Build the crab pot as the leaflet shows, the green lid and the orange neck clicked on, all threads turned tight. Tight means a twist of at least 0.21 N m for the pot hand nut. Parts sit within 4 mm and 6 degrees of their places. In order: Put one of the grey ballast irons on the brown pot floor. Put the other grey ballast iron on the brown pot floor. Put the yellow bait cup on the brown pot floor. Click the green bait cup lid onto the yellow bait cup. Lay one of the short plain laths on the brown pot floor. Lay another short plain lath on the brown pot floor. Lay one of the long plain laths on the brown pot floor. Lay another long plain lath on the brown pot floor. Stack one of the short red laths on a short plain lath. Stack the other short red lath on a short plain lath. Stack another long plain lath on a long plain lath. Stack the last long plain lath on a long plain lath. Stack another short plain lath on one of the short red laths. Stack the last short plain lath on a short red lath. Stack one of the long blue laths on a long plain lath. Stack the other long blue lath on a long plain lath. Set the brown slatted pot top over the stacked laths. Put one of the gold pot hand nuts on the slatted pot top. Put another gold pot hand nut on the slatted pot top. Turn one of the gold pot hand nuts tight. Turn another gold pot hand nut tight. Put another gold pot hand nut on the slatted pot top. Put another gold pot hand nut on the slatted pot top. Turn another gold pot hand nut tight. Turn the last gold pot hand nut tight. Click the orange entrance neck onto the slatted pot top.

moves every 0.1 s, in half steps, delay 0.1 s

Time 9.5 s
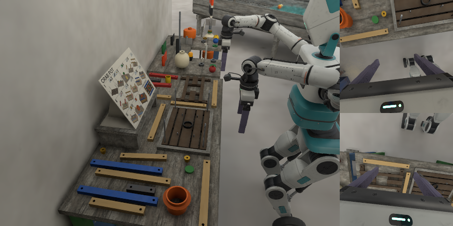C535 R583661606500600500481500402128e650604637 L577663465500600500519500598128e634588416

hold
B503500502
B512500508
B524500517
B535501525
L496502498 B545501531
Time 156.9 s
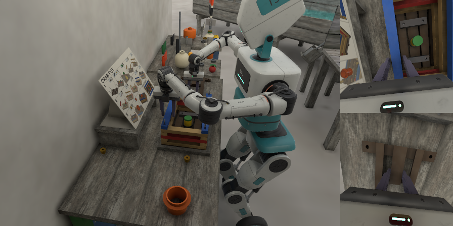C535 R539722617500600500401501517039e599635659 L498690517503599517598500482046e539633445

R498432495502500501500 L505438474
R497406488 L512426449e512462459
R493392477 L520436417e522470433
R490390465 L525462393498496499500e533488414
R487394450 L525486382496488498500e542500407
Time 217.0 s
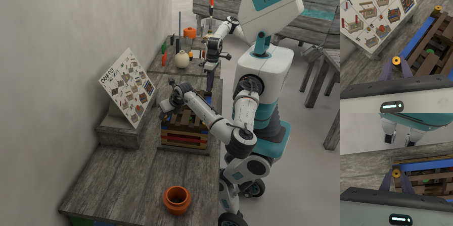C535 R557678562500600500457500410029e591606629 L492677493468582548583500556027e559637403

R500502500
hold
hold
L500506500
L500512500500500500517e503506499
Le499508502
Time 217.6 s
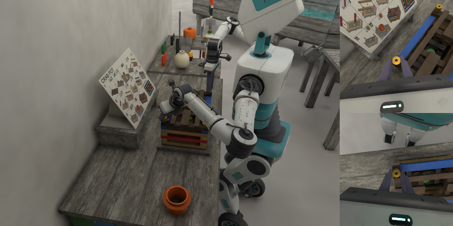C535 R557678562500600500457500410029e591606629 L492679493468582548583500556027e560637403

hold
hold
hold
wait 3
L500486500500496500500
L498470499498490499500
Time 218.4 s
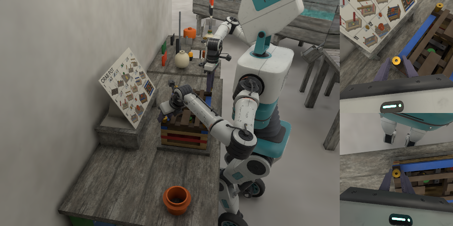C535 R557678562500600500457500410029e591606629 L492678493467582547582500557044e559638403

L497462497494466495500
L494462493489440491500
L493472492491424487500
L495482491493424486500
L498492495495452491500
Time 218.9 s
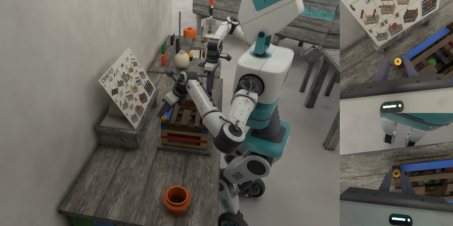C535 R557678562500600500457500410029e591606629 L491670492457587523547500588044e543633410

L499498497497482497500
hold
L500500500
Le505496498
hold
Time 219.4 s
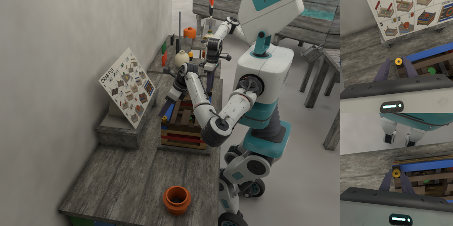C535 R557678562500600500457500410029e591606629 L491669491457589515534500594044e540632412

Le506492496
Le505494498
Le509484495
Re500502500 L500502500500500500500e508486497
Le510482498
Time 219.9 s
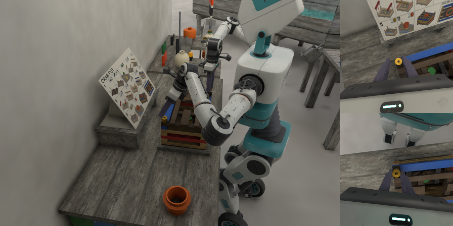C535 R557678562500600500457500410029e591606629 L491669491457589516534500594044e541630412

L502500501
Le508486497
Le511478496
Le511476496
Le512470497
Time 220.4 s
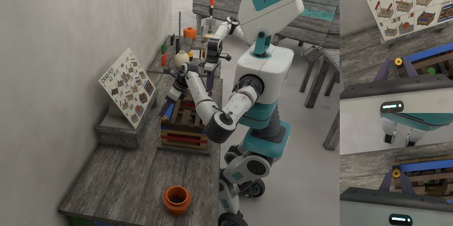C535 R557678562500600500457500410029e591606629 L491669491457589515534500594044e543625411

Le517460497
Le521452498
L500500500500498500503e522446501
L499500497499484497500e498464510
L500498496499468493500
